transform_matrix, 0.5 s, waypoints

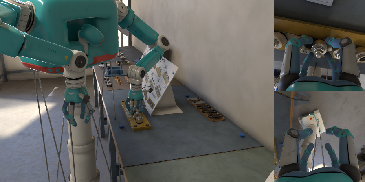R 293 -239 201, -1 0 -100, -90 -43 1, 44, tips 0 -29 123, 29 0 123, 0 29 123, -29 0 123. L 190 225 41, -7 1 -100, 97 25 -6, 44, tips 0 29 123, 28 0 123, 0 -29 123, -29 0 123. Base. Camera 943 -758 597, -57 75 -34, 80 60 -1
right matrix: 0.427 -0.904 -0.008 0.293 -0.904 -0.427 -0.005 -0.239 0.001 0.010 -1.000 0.201; gripper: 0.044; thumb: 0.000 -0.029 0.123; index: 0.029 0.000 0.123; middle: 0.000 0.029 0.123; ring: -0.029 0.000 0.123
left matrix: -0.252 0.965 -0.069 0.190 0.967 0.253 0.015 0.225 0.032 -0.063 -0.998 0.041; gripper: 0.044; thumb: 0.000 0.029 0.123; index: 0.028 0.000 0.123; middle: 0.000 -0.029 0.123; ring: -0.029 0.000 0.123
base: 0.000 0.000 0.000

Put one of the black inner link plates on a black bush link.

right index: 0.028 0.000 0.123
left matrix: -0.245 0.967 -0.068 0.190 0.969 0.246 0.015 0.225 0.031 -0.063 -0.998 0.043; thumb: 0.000 0.028 0.123; index: 0.029 0.000 0.123; middle: 0.000 -0.028 0.123; ring: -0.028 0.000 0.123
